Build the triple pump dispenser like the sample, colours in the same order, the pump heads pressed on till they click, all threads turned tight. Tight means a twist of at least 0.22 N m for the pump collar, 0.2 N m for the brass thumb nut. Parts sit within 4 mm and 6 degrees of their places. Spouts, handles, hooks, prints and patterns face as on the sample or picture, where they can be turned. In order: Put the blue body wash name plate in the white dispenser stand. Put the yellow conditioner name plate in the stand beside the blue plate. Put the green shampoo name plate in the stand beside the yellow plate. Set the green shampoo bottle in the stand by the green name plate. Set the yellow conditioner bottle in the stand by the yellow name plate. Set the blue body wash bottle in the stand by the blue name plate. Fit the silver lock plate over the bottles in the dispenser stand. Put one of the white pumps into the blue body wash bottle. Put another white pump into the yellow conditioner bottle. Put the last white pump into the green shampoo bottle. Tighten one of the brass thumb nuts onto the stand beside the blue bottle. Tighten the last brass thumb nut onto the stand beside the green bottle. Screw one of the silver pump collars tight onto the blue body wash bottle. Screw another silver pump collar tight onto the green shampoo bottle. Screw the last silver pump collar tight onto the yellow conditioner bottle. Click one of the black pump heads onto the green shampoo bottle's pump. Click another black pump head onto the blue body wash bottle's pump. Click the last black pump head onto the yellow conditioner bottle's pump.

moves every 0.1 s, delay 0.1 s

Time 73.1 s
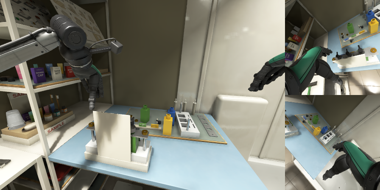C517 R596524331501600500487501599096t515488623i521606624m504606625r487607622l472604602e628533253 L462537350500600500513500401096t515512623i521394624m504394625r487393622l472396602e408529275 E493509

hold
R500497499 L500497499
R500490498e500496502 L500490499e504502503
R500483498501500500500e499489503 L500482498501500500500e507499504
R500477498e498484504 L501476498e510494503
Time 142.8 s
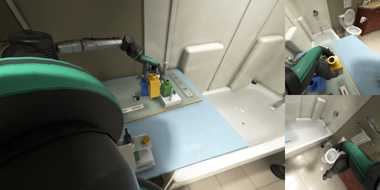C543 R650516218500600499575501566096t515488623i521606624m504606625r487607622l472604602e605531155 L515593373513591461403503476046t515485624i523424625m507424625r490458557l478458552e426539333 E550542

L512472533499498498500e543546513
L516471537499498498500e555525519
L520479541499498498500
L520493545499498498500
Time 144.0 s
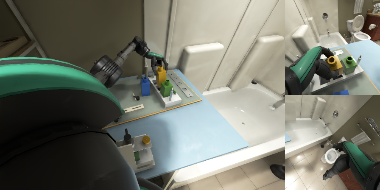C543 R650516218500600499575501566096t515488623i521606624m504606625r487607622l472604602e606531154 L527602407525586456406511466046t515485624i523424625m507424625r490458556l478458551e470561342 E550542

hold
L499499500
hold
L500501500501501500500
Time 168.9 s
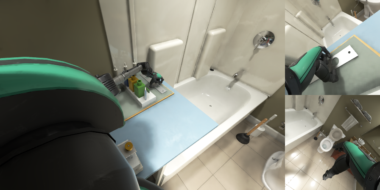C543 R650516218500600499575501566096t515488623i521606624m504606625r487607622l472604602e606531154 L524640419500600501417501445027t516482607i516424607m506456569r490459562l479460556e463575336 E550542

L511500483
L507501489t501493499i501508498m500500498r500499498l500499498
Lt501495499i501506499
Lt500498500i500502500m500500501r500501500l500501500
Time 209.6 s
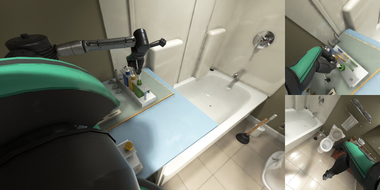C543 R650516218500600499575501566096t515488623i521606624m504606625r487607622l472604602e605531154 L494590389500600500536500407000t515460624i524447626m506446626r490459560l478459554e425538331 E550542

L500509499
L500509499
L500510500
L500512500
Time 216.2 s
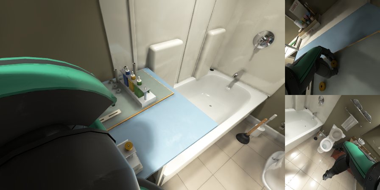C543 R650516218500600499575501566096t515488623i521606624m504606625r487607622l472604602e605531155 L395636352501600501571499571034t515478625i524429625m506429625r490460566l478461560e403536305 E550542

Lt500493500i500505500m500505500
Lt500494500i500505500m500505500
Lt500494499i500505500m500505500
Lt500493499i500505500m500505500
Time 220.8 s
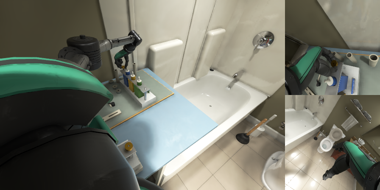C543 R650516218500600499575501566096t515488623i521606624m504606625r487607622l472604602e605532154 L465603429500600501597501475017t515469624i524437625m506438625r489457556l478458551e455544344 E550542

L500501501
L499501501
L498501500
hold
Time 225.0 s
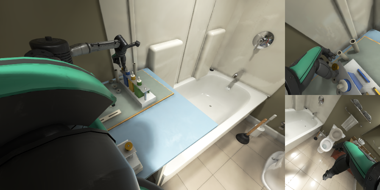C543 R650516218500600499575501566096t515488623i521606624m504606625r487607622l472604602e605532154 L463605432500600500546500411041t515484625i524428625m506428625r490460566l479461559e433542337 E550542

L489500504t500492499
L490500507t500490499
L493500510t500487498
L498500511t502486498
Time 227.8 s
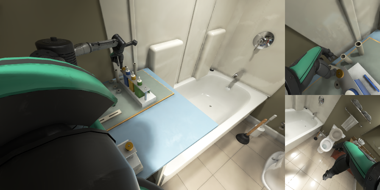C543 R650516218500600499575500566096t515488623i521606624m504606625r487607622l472604602e606532154 L460605437499600500547501411031t510474623i524428625m506428625r490460566l479461559e436543338 E550542

L513500499t508504501e504497502
L511500496t506508502
L509500493t503510502
L505500491t501511502
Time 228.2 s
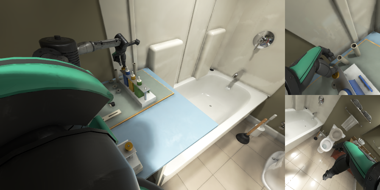C543 R650516218500600499575501566096t515488623i521606624m504606625r487607622l472604602e605531154 L463605437500600501547501411027t519470623i524428625m506428625r490460566l479461559e438542339 E550542

L501500490t498511502
L497501490t495510501
L494501491t493507501
L492500494t493503500
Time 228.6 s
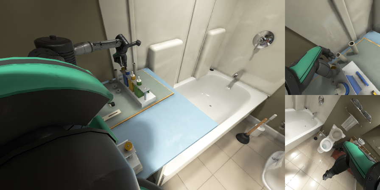C543 R650516218500600499575501566096t515488623i521606624m504606625r487607622l472604602e605531154 L465605433500600501547501412038t521481625i524428625m506428625r490460566l479461559e435542338 E550542

L491499497t493501500
L490499500t493497499
L491500503t496495499
L493500506t498493499
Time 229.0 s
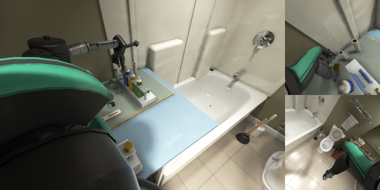C543 R650516218500600499575501566096t515488623i521606624m504606625r487607622l472604602e605531155 L461605432500600501547501412044t514486625i524428625m506428625r490460566l479461559e432541336 E550542

L495500508t500492499
L499500509t502493500
L501500509t504492500
L504500509t506492500
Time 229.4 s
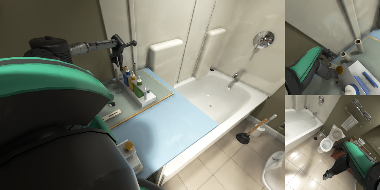C543 R650516218500600499575501566096t515488623i521606624m504606625r487607622l472604602e606531155 L459605435500600500547500411040t509483624i524428625m506428625r490460566l479461559e434542337 E550542

L508500508t507493500
L511500505t508495500
L513500502t509499500
L513500499t508504500
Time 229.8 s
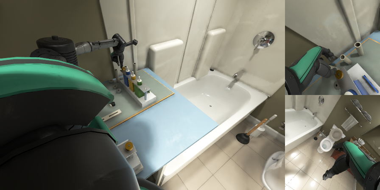C543 R650516218500600499575501566096t515488623i521606624m504606625r487607622l472604602e606531155 L460605437500600500546501411029t511472623i524428625m506428625r490460566l479461559e437542339 E550542

L511500496t507507501
L509501493t504510502
L506501491t501511502
L502501490t498512502
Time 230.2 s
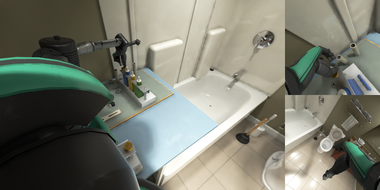C543 R650516218500600499575501566096t515488623i521606624m504606625r487607622l472604602e605531154 L464605436500600501546501411028t521471623i524428625m506428625r490460566l479461559e437542339 E550542

L498500490t495511501
L495500492t494507500
L493500494t494503500
L491500497t494499500
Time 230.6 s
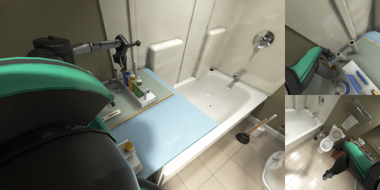C543 R650516218500600499575501566096t515488623i521606624m504606625r487607622l472604602e605531155 L464605433500600501547501412041t519484625i524428625m506428625r490460566l479461559e434542337 E550542

L491500499t495497500
L491500502t496494500
L492500505t498492499
L495500508t500492499
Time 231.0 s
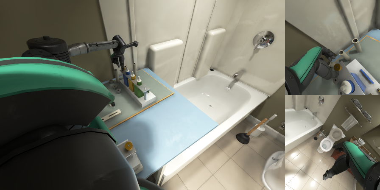C543 R650516218500600499575501566096t515488623i521606624m504606625r487607622l472604602e605531155 L460605432500600501547501412043t513486625i524428625m506428625r490460566l479461559e432541336 E550542

L497500509t501490499
L501499510t503490499
L504499510t505491500
L508500508t507493500
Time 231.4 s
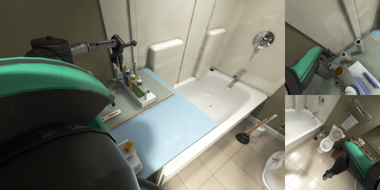C543 R650516218500600499575501566096t515488623i521606624m504606625r487607622l472604602e606531155 L459606435499600500547501412038t509480624i524428625m506428625r490460566l479461559e434542337 E550542

L510500506t508496500
L512500503t508500500
L512500500t507504501
L509500499t505507501
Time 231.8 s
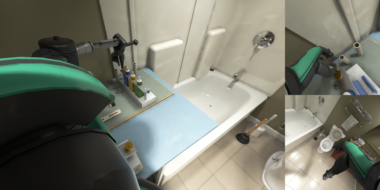C543 R650516218500600499575501566096t515488623i521606624m504606625r487607622l472604602e606531155 L461605438500600500546501411027t514470623i524428625m506428625r490460566l479461559e438542339 E550542

Lt503509502
Lt501510502
Lt499511502
Lt498511501
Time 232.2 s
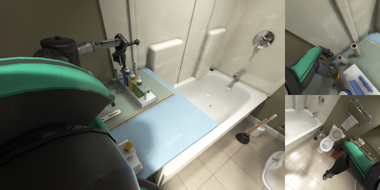C543 R650516218500600499575501566096t515488623i521606624m504606625r487607622l472604602e605531154 L463605438500600501547501412030t520472624i524428625m506428625r490460566l479461559e438543339 E550542

Lt497511501
Lt495512501
Lt494512501
L502501496t493512501
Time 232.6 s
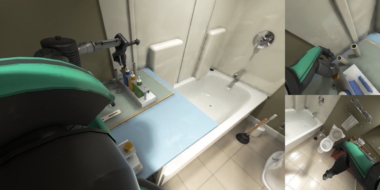C543 R650516218500600499575501566096t515488623i521606624m504606625r487607622l472604602e605531154 L463605438500600501547501412032t520475624i524428625m506428625r490460566l479461559e438543339 E550542

L504501493t492512501
L504501491t492513500
L502500489t491512500
L498500489t491508499
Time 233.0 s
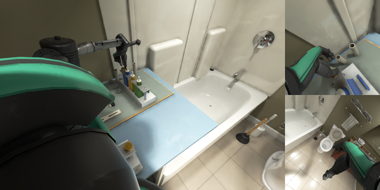C543 R650516218500600499575501566096t515488623i521606624m504606625r487607622l472604602e605531154 L465605436500600501547501412038t518481625i524428625m506428625r490460566l479461559e437542339 E550542

L495500490t492503500
L494500493t495498500
L493500496t501494500
L493500498t505492500
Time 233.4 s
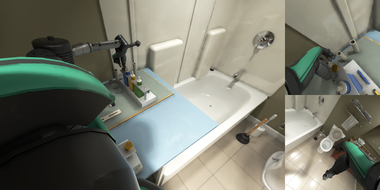C543 R650516218500600499575501566096t515488623i521606624m504606625r487607622l472604602e606531155 L463605433500600501547501412045t509488625i524428625m506428625r490460566l479461559e434542337 E550542

L492500500t505492500
L492500503t504492500
L492500506t503491499
L494500509t503489499
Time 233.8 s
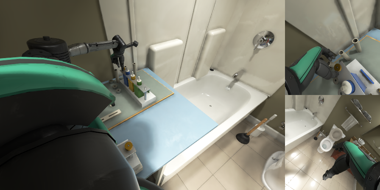C543 R650516218500600499575501566096t515488623i521606624m504606625r487607622l472604602e605531155 L460606432500600501546501411043t514486625i524428625m506428625r490460566l479461559e432542336 E550542

L498500511t504487499
L502500511t505487499
L506500510t507490499
L510500507
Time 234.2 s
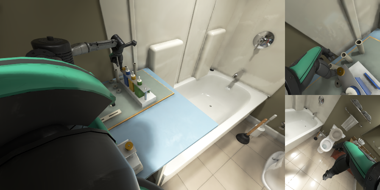C543 R650516218500600499575500566096t515488623i521606624m504606625r487607622l472604602e606531155 L458606436499600500546501411034t512477624i524428625m506428625r490460566l479461559e435542337 E550542

L512500504t506499500
L512500501t505503500
L511500498t503506501
L509500496t501508501
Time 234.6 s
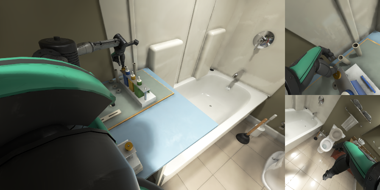C543 R650516218500600499575501566096t515488623i521606624m504606625r487607622l472604602e605531154 L462606438500600501546501411026t517469623i524428625m506428625r490460566l479461559e438543339 E550542

L507500493t499509501
L504500491t498510502
L500501490t496511502
L496500490t494510501
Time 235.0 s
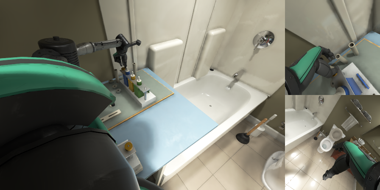C543 R650516218500600499575501566096t515488623i521606624m504606625r487607622l472604602e605531154 L465605435500600501546501411030t521473623i524428625m506428625r490460566l479461559e437543338 E550542

L494500491t493508501
L495501491t493505500
L500501488t493502500
L503500489t497498500
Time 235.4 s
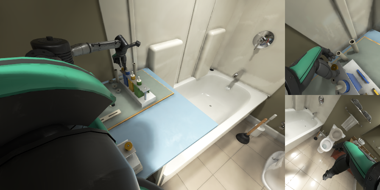C543 R650516218500600499575501566096t515488623i521606624m504606625r487607622l472604602e605531155 L464605432500600501547501412041t518484625i524428625m506428625r490460566l479461559e433542337 E550542

L503500495t501495500
hold
hold
L499500501
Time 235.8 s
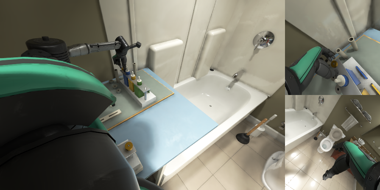C543 R650516218500600499575501566096t515488623i521606624m504606625r487607622l472604602e605531155 L465606429500600501547501412038t514480625i524428625m506428625r490460566l479461559e432542336 E550542

L497499506t501499500
L494499510
L493499507
L491500502
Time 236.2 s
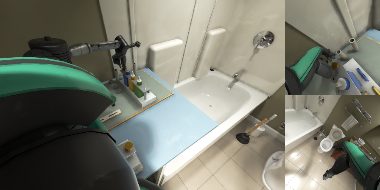C543 R650516218500600499575501566096t515488623i521606624m504606625r487607622l472604602e606531155 L464606431500600500546501411038t515481625i524428625m506428625r490460566l479461559e433542336 E550542

L489500502t500495499
L489500504t499493499
L490500507t498491498
L492500510t499488498
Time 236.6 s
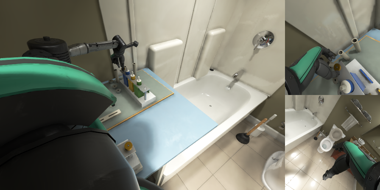C543 R650516218500600500575501566096t515488623i521606624m504606625r487607622l472604602e605531155 L461606432500600500546500411044t516486625i524428625m506428625r490460566l479461559e432542336 E550542

L497500511t501486498
L501500511t504488499
L505500510t505491499
L508500508t505496500e511498506
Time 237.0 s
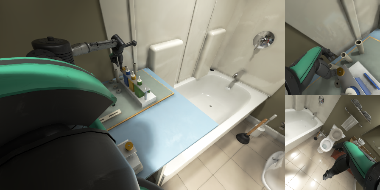C543 R650516218500600499575501566096t515488623i521606624m504606625r487607622l472604602e606531155 L459606436500600500546501411033t511476623i524428625m506428625r490460566l479461559e435542337 E550542

L510500504t504500501
L510499502t503503501
L508500499t502505501
L508500496t501506501
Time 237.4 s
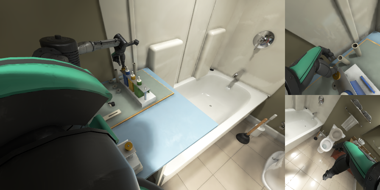C543 R650516218500600499575501566096t515488623i521606624m504606625r487607622l472604602e605531155 L462606438500600500546500411028t517471623i524428625m506428625r490460566l479461559e438542339 E550542

L507500493t500508501
L505500491t499510502
L502500490t497511502
L498500489t495511502
